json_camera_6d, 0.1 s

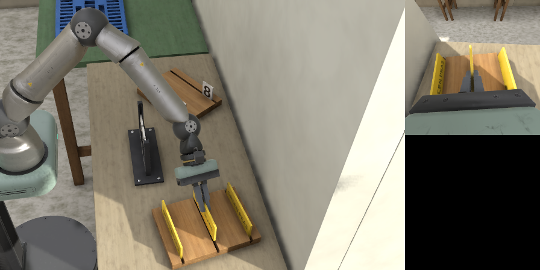R 6 196 1320, 22 97 4, -93 22 -28, 5. Camera 1170, 4 -70 -71
{"arm": {"position": [0.006, 0.196, 1.320], "rotation": [0.283, -0.023, -0.959, -0.934, 0.223, -0.281], "gripper": 0.005}}

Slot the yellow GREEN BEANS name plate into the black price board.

{"arm": {"position": [-0.012, 0.158, 1.321], "rotation": [0.271, -0.016, -0.962, -0.940, 0.211, -0.268], "gripper": 0.000}}
